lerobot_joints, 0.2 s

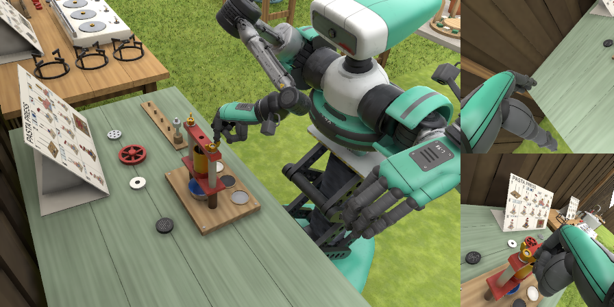R joints 140 8 -105 103 84 -115 137, 489 -31 1015, 26 -22 -94, 54 -78 33, 0, tips 21 44 80, 16 53 126, 6 43 74, -10 40 66, -23 39 59. L joints 104 66 -28 90 86 -115 4, 459 397 1186, 0 0 -100, -95 30 0, 96, tips 15 12 123, 21 -106 124, 4 -106 125, -13 -107 122, -28 -104 102. Torso joints 158. Base. Camera 836 561 1592, -40 -63 -67, -86 51 3
{"right_j1.pos": 140.2, "right_j2.pos": 8.1, "right_j3.pos": -105.4, "right_j4.pos": 103.0, "right_j5.pos": 84.0, "right_j6.pos": -115.2, "right_j7.pos": 137.4, "right_grip.pos": 0, "right_thumb_x.pos": 21.0, "right_thumb_y.pos": 43.8, "right_thumb_z.pos": 80.4, "right_index_x.pos": 16.3, "right_index_y.pos": 53.1, "right_index_z.pos": 126.0, "right_middle_x.pos": 6.1, "right_middle_y.pos": 43.4, "right_middle_z.pos": 74.0, "right_ring_x.pos": -9.9, "right_ring_y.pos": 40.2, "right_ring_z.pos": 66.3, "right_little_x.pos": -22.6, "right_little_y.pos": 39.1, "right_little_z.pos": 59.4, "left_j1.pos": 103.7, "left_j2.pos": 66.1, "left_j3.pos": -28.5, "left_j4.pos": 90.4, "left_j5.pos": 86.1, "left_j6.pos": -114.6, "left_j7.pos": 3.8, "left_grip.pos": 100, "left_thumb_x.pos": 15.1, "left_thumb_y.pos": 12.0, "left_thumb_z.pos": 123.1, "left_index_x.pos": 21.1, "left_index_y.pos": -105.7, "left_index_z.pos": 124.2, "left_middle_x.pos": 4.0, "left_middle_y.pos": -106.2, "left_middle_z.pos": 125.3, "left_ring_x.pos": -12.5, "left_ring_y.pos": -106.9, "left_ring_z.pos": 121.5, "left_little_x.pos": -28.1, "left_little_y.pos": -104.4, "left_little_z.pos": 102.2, "t1.pos": 158.1, "forward.pos": 0.0, "left.pos": 0.0, "turn_left.pos": 0.0}

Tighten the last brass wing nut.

{"right_j1.pos": 140.1, "right_j2.pos": 7.4, "right_j3.pos": -105.4, "right_j4.pos": 102.2, "right_j5.pos": 84.1, "right_j6.pos": -115.4, "right_j7.pos": 137.4, "right_grip.pos": 0, "right_thumb_x.pos": 21.5, "right_thumb_y.pos": 44.0, "right_thumb_z.pos": 80.5, "right_index_x.pos": 18.4, "right_index_y.pos": 42.8, "right_index_z.pos": 122.9, "right_middle_x.pos": 6.0, "right_middle_y.pos": 42.8, "right_middle_z.pos": 74.5, "right_ring_x.pos": -9.9, "right_ring_y.pos": 40.2, "right_ring_z.pos": 66.2, "right_little_x.pos": -22.5, "right_little_y.pos": 39.1, "right_little_z.pos": 59.4, "left_j1.pos": 103.6, "left_j2.pos": 66.2, "left_j3.pos": -28.4, "left_j4.pos": 90.2, "left_j5.pos": 86.1, "left_j6.pos": -114.5, "left_j7.pos": 3.6, "left_grip.pos": 100, "left_thumb_x.pos": 15.1, "left_thumb_y.pos": 12.0, "left_thumb_z.pos": 123.1, "left_index_x.pos": 21.1, "left_index_y.pos": -105.7, "left_index_z.pos": 124.2, "left_middle_x.pos": 4.0, "left_middle_y.pos": -106.2, "left_middle_z.pos": 125.3, "left_ring_x.pos": -12.5, "left_ring_y.pos": -106.9, "left_ring_z.pos": 121.5, "left_little_x.pos": -28.1, "left_little_y.pos": -104.4, "left_little_z.pos": 102.2, "t1.pos": 158.1, "forward.pos": -0.1, "left.pos": 0.1, "turn_left.pos": 0.0}
